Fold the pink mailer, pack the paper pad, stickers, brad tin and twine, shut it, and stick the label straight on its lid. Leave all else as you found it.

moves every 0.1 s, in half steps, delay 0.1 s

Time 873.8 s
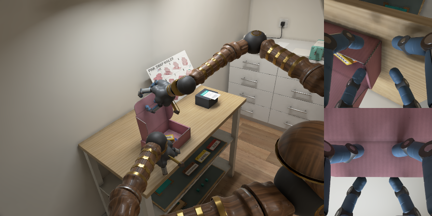C533 R470658513434550556427439469071t500454679i546500679m500546679r454500679e605600525 L483708456499583555515555418074t500546679i546500679m500452679r454500679e466635315

R501500501
hold
Lm498508499
Ri500501499
R503500500501500504500
R504504499509500513500
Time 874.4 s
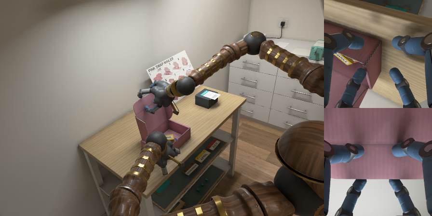C533 R470658513434550556427439468072t500454679i546500679m500546679r454500679e605601525 L483709456499583555515555418074t500546679i546500679m500453679r454500679e466635315

R506510497519500521500e490528501 Lm499509499
R506512497524500527500e487536501
R506512497524500530500m501500500e489542502
R506514497524500530500i501499501e483550499
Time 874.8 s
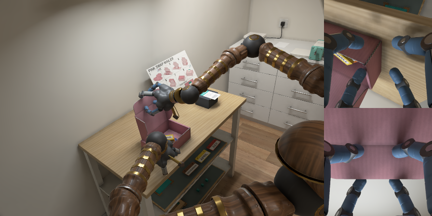C533 R471659513427531561438433460073t500454679i545501678m499547679r452501679e604607526 L483709456499583555515554418074t500546679i546500679m500452679r454500679e466635316

R506518497523502528500r502499499e482552498 Lm499510499
R507530496519500521500m502498499r503499499e479554495
R507540496512500513500e482548495
R506556497504500504500t500499501r505496499e485544495
